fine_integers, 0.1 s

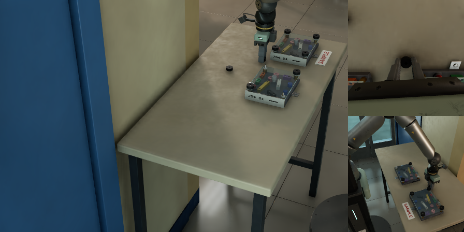R -139 -502 816, 0 0 -100, -100 -8 0, 23. Camera 1689 48 1849, -73 -38 -57, -44 90 -3
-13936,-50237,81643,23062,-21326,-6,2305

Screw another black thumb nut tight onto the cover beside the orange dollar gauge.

-13936,-50237,84443,23248,-21124,-6,22
